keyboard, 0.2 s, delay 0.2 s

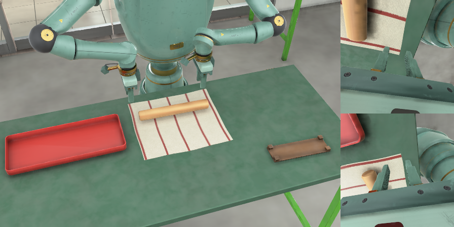R -159 1045 1156, 0 100 0, -28 0 96, 36. L 128 1045 1241, 0 100 0, -26 0 96, 36. Base. Camera 1104, 0 70 71, 100 0 0

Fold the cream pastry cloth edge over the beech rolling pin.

-
